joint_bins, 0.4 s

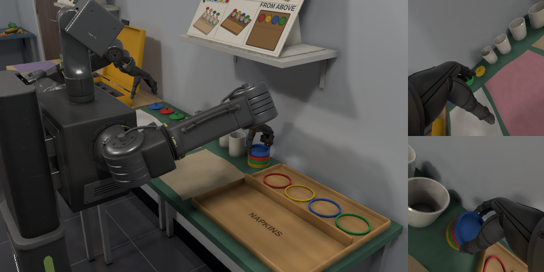R joints 106 13 -119 81 71 -55 80, 626 -17 62, 0 0 -100, 100 0 0, 68, tips 13 -2 104, 20 79 105, 5 80 105, -8 34 49, -18 34 44. L joints 134 98 -111 124 81 -79 27, 416 405 182, 0 0 -100, -100 0 0, 81, tips 13 10 103, 18 -89 104, 3 -90 105, -11 -90 102, -24 -88 86. Torso joints 607. Base. Camera -224 -891 645, 53 74 -41, 81 -58 0

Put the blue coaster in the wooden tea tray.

134 134 132 132 133 124 120 170 128 128 128 128 128 128 128 128 128 128 129 127 128 128 128 128 128 128 128 128 128 128 255 128 128 128 128 128 128 128 128 128 128 128 128 128 128 128 128 128 128 128
